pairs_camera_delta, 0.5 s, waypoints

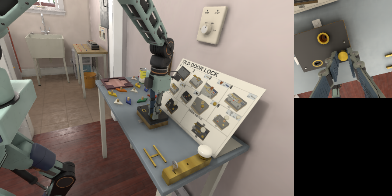R 29 66 662, -9 89 46, 46 44 -77, 21. Base. Camera 429, 9 -88 -46

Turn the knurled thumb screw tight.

position x=-1 y=+0 z=+0 rotation rx=-5.4 ry=+56.0 rz=+29.0 grip=-21
